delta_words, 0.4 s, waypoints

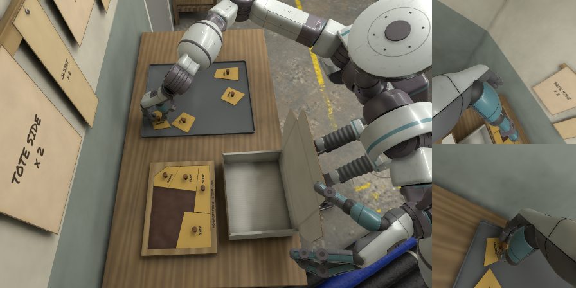R -257 940 667, 1 100 0, -99 1 17, 23, tips 22 36 153, 34 78 154, 9 81 154. L 184 550 133, -83 34 45, 43 -15 89, 119, tips 21 14 152, 30 -130 154, 6 -130 154. Base. Camera 1834, -1 87 49, 100 1 0

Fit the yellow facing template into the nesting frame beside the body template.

R down 5 tipaway 0 close 13t500506500i500493500m500492500 L right 0t500500500 B500500500
